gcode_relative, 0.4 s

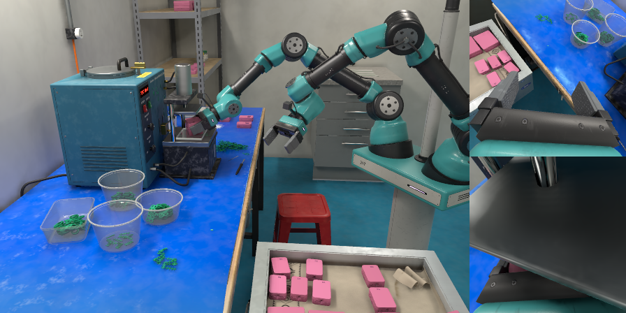R 801 -501 195, 90 -14 -40, -16 -99 0, 81. L 649 -61 234, 80 18 -57, 22 -98 0, 94. Camera 1346 1050 710, -40 -84 -37, -90 44 -2

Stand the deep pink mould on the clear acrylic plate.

T1 G91 G1 X-0.3 Y0.1 Z-0.2 A-0.1 B0.3 C0.0 S94.0
